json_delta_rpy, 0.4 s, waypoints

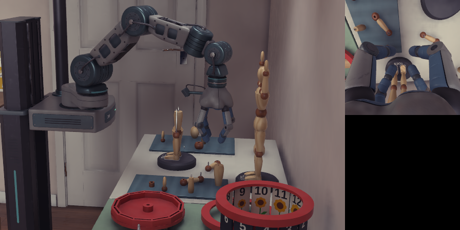R 586 -315 151, -1 1 -100, 76 65 0, 44, tips 0 -31 158, 31 0 157, 0 31 158, -31 0 157. Base. Camera 620 -1902 631, -10 96 -25, 99 11 1

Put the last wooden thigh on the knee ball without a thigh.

{"arm": {"position": {"x": 18.3, "y": -60.6, "z": -57.0}, "rotation": {"roll": -0.4, "pitch": -0.5, "yaw": -0.1}, "thumb": {"thumb_x": 0.0, "thumb_y": -0.1, "thumb_z": 0.0}, "index": {"index_x": 0.1, "index_y": 0.0, "index_z": 0.0}, "middle": {"middle_x": 0.0, "middle_y": 0.1, "middle_z": -0.1}, "ring": {"ring_x": -0.1, "ring_y": 0.0, "ring_z": -0.1}}}
